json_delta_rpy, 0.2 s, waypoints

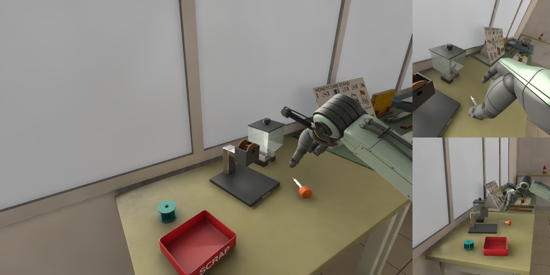R 569 -14 918, 40 5 -92, 39 -91 12, 50, tips 20 9 149, 19 103 150, 8 53 89, -14 48 79. Base. Camera 140 484 1260, 84 -36 -41, -41 -91 -5

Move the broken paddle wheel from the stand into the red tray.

{"arm": {"position": {"x": 29.9, "y": 26.5, "z": 35.3}, "rotation": {"roll": -4.8, "pitch": 6.8, "yaw": 26.3}, "grip": 0.43, "thumb": {"thumb_x": 0.0, "thumb_y": 0.6, "thumb_z": -0.1}, "index": {"index_x": 0.0, "index_y": 0.2, "index_z": 0.0}, "middle": {"middle_x": 0.0, "middle_y": -0.3, "middle_z": -0.3}, "ring": {"ring_x": 0.0, "ring_y": 0.0, "ring_z": 0.1}}}
